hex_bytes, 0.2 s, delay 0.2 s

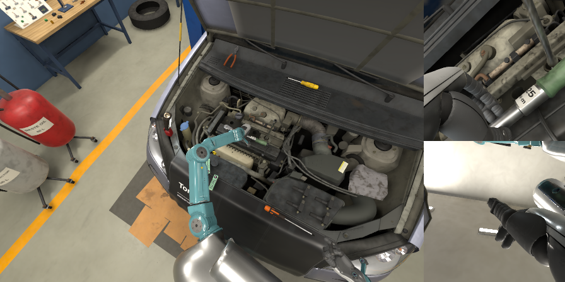R 375 710 -3, 5 -86 52, -98 6 19, 0, tips 65 96 80, 23 80 105, 5 84 111. L 150 1152 664, 10 99 10, -48 14 -87, 17, tips 14 -29 124, 19 -62 125, 4 -62 125. Base. Camera 2006, -6 88 48, 100 7 0

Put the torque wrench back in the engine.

800800800800800800FFF8008008008008008008008008008018037578008008009C280683C8028067CE8008007C1800800800800
